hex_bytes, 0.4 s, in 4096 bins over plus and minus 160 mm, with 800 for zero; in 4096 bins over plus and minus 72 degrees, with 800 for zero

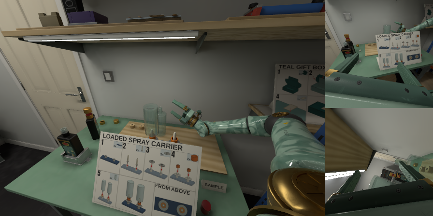R 68 299 579, -77 -34 55, -1 86 51, 110. L -385 286 43, 40 22 89, 86 25 -45, 110. Base. Head -36 28. Camera 572, 0 46 89, 100 0 0

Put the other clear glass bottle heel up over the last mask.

7F79C18607056814AB000800800800800800800000800800800800800
